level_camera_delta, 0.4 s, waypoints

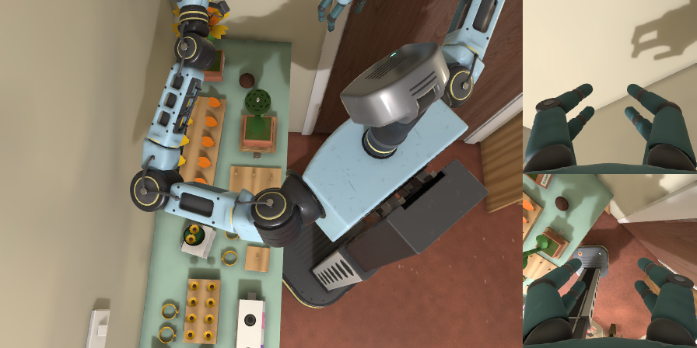R 206 931 724, -1 100 1, 79 0 61, 74, tips 19 -45 131, 19 45 131, -19 45 131, -19 -45 131. L -146 714 720, -6 -30 95, -66 72 19, 46, tips 19 31 131, 19 -31 131, -19 -31 131, -19 30 131. Base. Camera 1284, 0 95 30, 100 0 0

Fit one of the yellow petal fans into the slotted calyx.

R500500500500500500501t500499500i500501500m500501500r500499500 L486632506440496490499t500500500i500500500m500500500r500500500 B500500500
